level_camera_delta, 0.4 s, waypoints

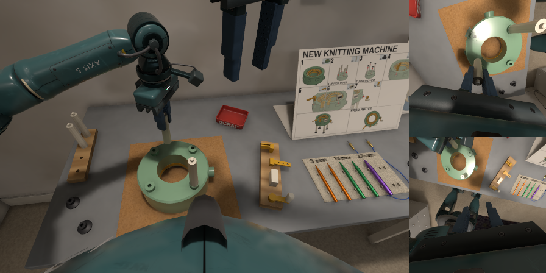R 53 128 233, 2 100 -2, 83 -1 56, 38. L -102 355 359, -1 100 -2, -33 -2 -94, 19. Base. Head 0 49. Camera 551, 0 75 66, 100 0 0

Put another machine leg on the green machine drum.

R500500500 L569521496501474500492 B500500500
